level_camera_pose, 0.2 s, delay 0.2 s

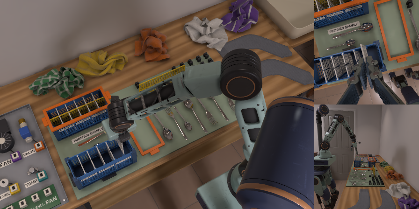R -118 1079 514, -12 97 23, 88 0 47, 2. Base. Camera 2134, 2 86 51, 100 -2 0
R471770378488597523588500547002 B500500500

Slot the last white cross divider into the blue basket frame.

R470772379488597523588500547000
